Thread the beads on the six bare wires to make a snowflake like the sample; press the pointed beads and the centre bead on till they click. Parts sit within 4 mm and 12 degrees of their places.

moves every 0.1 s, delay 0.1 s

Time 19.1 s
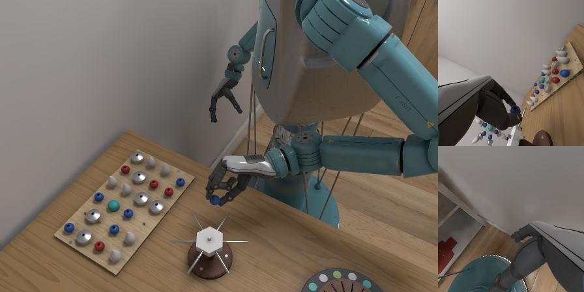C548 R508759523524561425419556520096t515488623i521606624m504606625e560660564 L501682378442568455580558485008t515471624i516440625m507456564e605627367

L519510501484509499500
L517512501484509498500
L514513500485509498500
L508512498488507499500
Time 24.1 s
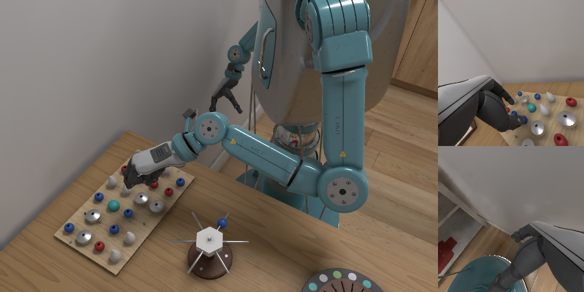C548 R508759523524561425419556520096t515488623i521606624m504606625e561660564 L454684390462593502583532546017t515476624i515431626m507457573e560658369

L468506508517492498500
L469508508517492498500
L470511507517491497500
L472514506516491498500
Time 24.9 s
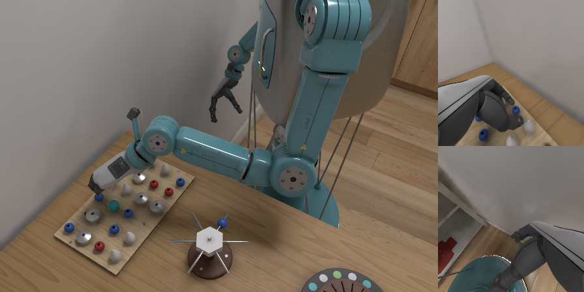C548 R508759523524561425419556520096t515488623i521606624m504606625e560660564 L432694397464587535570500571017t515476624i515431626m507457573e538665384

hold
hold
hold
hold
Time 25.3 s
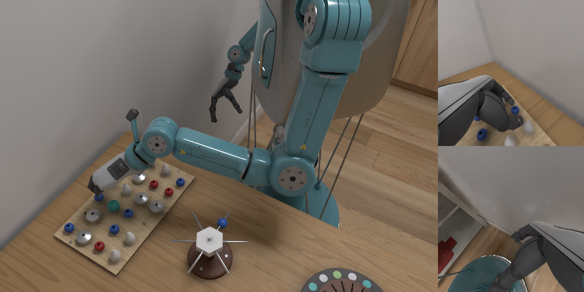C548 R508759523524561425419556520096t515488623i521606624m504606625e560660564 L432694397464586535570500571017t515476624i515431626m507457573e538665384

L501500500
hold
hold
hold
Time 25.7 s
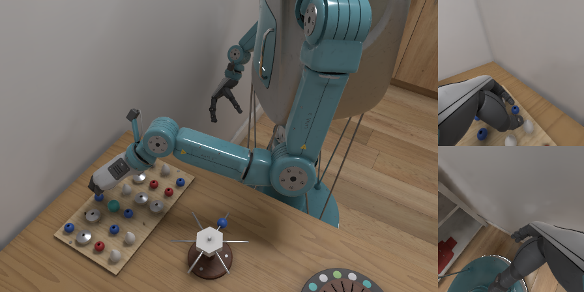C548 R508759523524561425419556520096t515488623i521606624m504606625e560660564 L432694397464586535570500571017t515476624i515431626m507457573e538665384

L499500499
L496502495
L493505491
L492509490
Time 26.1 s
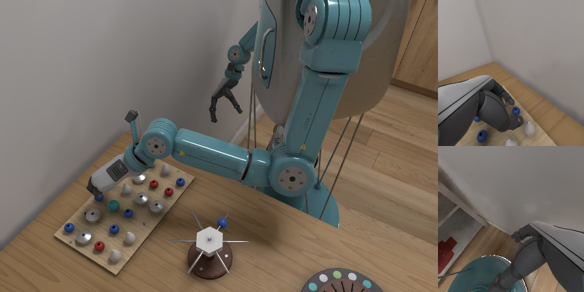C548 R508759523524561425419556520096t515488623i521606624m504606625e560660564 L431695395464587535570500571017t515476624i515431626m507457573e537664383

L492512492
L494514496
L496514499
L498512501
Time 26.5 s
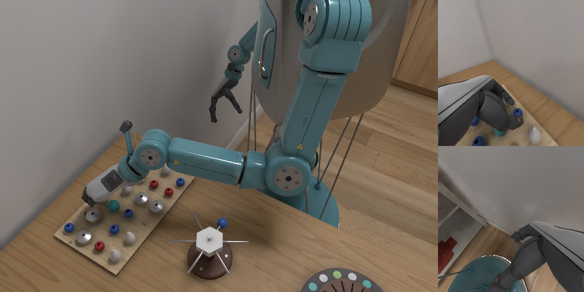C548 R508759523524561425419556520096t515488623i521606624m504606625e560660564 L428700393464587535570500571017t515476624i515431626m507457573e535664384

L499510501
L500506501
hold
hold
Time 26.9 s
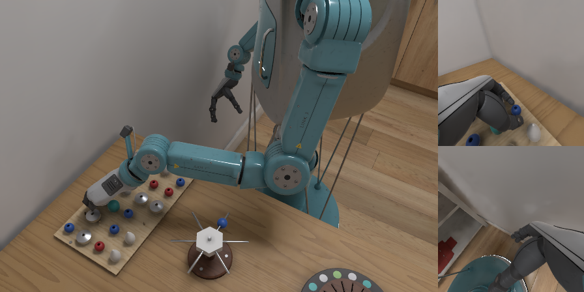C548 R508759523524561425419556520096t515488623i521606624m504606625e560660564 L428703393464587535570500571017t515476624i515431626m507457573e535664385

Lt500497500i500505500
Lt500495500i501507500
Lt500495500i501507500
Lt500495500i501507500
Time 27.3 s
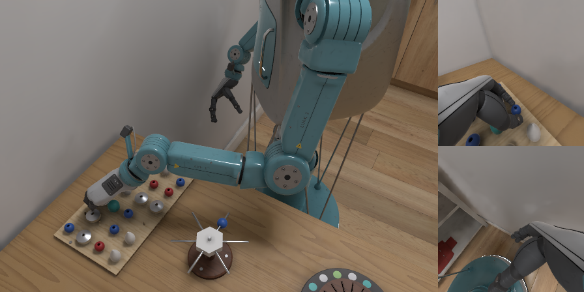C548 R508759523524561425419556520096t515488623i521606624m504606625e560660564 L428703393464587535570500571012t515473625i515436626m507457574e535665385

Lt500495500i501507500
Lt500497499i500505498
Lt500493498i501509497m500499499
Lt501489496i502512495m500500497
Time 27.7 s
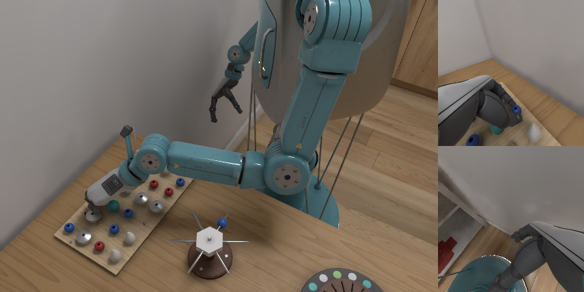C548 R508759523524561425419556520096t515488623i521606624m504606625e560660564 L428703393464587535570500571008t515471625i516439626m507457573e535664385

Lt501488497i502512496
L500499500t501487497i502513496m500500497
L500497500m500500497
L500494500m500500497
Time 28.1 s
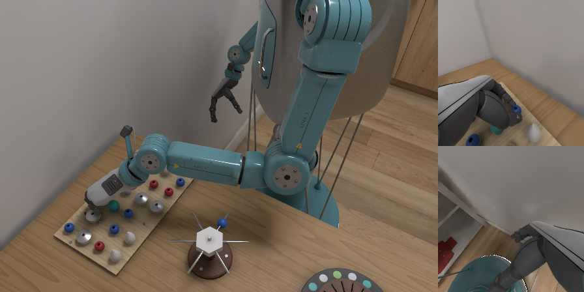C548 R508759523524561425419556520096t515488623i521606624m504606625e560660564 L428702393464587535570500571007t516470624i516439626m507456570e535664385

L500492500m500500497
L500489500499500499500
L501487500498500498500m500500497e496497495
L504485500494500496500e495496494
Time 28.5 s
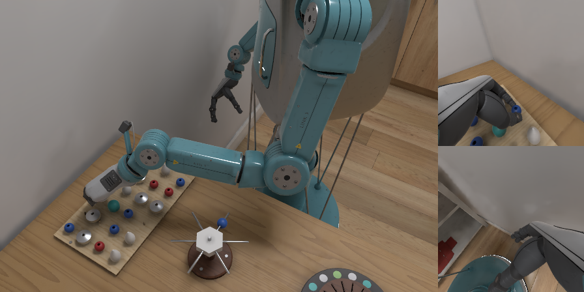C548 R508759523524561425419556520096t515488623i521606624m504606625e560660564 L428698393465587534570500571007t516470625i516440626m507456567e535664383

L508485499490500494500
L513485499487501492500m500499498
L517487498485501490500
L520489497485501490500
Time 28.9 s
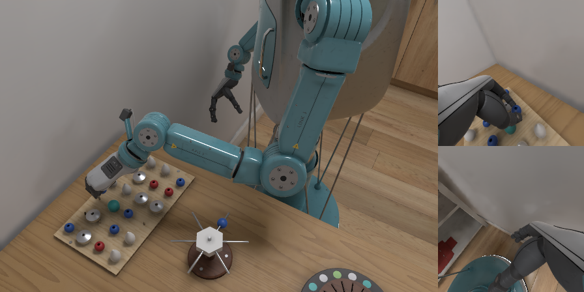C548 R508759523524561425419556520096t515488623i521606624m504606625e560660564 L432693392473594520571505570008t516470625i516440626m507456565e533663382

L521490497485501490500m500499498
L522492497484501490500
L522494497484501490500
L522496497484501490500
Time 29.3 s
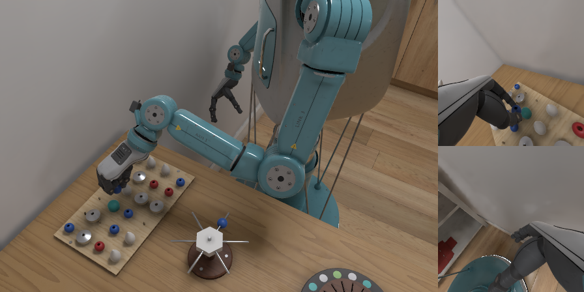C548 R508759523524561425419556520096t515488623i521606624m504606625e560660564 L442689389487599497573511568008t516470625i516439626m507455563e533662381

L523496496485500490500
L523497496485500489500
L523498497484501489500
L522498497484501490500
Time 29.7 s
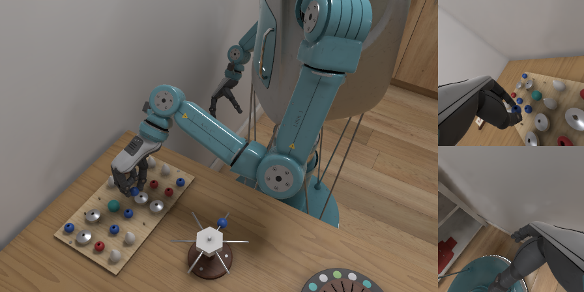C548 R508759523524561425419556520096t515488623i521606624m504606625e560660564 L453687387502597474575516564008t516470625i516439626m507455562e533662380

L523499496484501490500
L523500496485501490500
L523501496485500490500e505504504
L523501496484500490500e509507509
